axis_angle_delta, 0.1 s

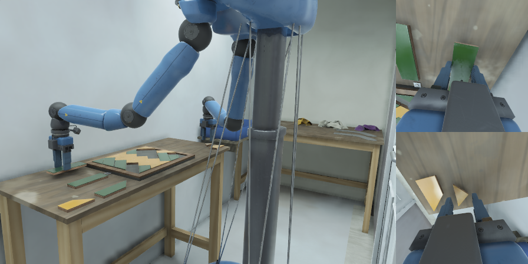R 385 -436 32, 0 0 -100, 100 -4 0, 47. L 600 392 30, 0 0 -100, 100 0 0, 49. Base. Camera -450 1064 388, 51 -84 -18, -85 -52 2

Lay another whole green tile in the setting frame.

right position: 0.0 0.0 0.0
left position: -0.5 -2.9 1.6; rotation: 0.00 0.00 1.00 3.5; gripper: 3.9
base: 0.0 0.0 0.0
